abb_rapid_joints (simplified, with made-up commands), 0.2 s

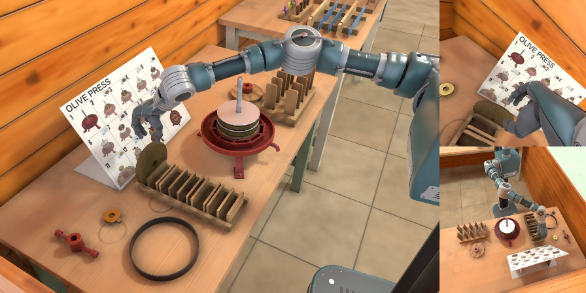R joints 96 2 -109 44 76 -60 62, 763 28 180, -1 1 -100, 98 -18 -1, 36, tips 15 21 124, 24 72 125, 7 72 125, -10 40 66, -21 38 59. Torso joints 629. Base. Camera 320 700 838, 24 -71 -67, -94 -33 1
MoveAbsJ [96.2,1.9,-109.2,44.1,76.3,-60.0,61.6], v10, fine, tool0;
g_MoveTo 35.9;
Set_thumb [14.9,21.1,123.9];
Set_index [23.9,72.0,125.2];
Set_middle [6.6,72.1,124.9];
Set_ring [-9.8,39.9,66.2];
Set_little [-21.2,38.5,59.1];
Set_torso [629.5];
Set_base [0.0,0.0,0.0];

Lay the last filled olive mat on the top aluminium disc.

MoveAbsJ [95.4,0.3,-108.9,41.7,76.2,-59.3,59.3], v50, fine, tool0;
Set_thumb [15.0,21.1,123.9];
Set_index [23.9,72.1,125.2];
Set_middle [6.6,72.2,124.8];
Set_ring [-9.9,40.0,66.0];
Set_little [-20.7,38.6,58.9];
